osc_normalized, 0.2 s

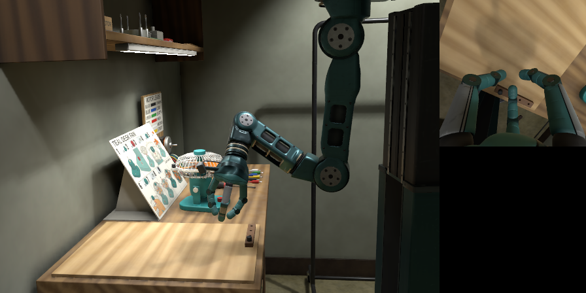R 387 -4 101, 25 0 -97, -10 -100 -2, 28, tips 0 -22 152, 19 11 153, -19 11 152. Base. Camera 383 1102 495, 1 -98 -19, -100 0 -3

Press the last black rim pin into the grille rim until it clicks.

[-0.232, 0.010, -0.031, 0.050, 0.207, -0.323, 0.62, 0.000, 0.000, 0.000, 0.000, 0.000, 0.000, 0.000, 0.000, 0.000, 0.000, 0.000, 0.000]
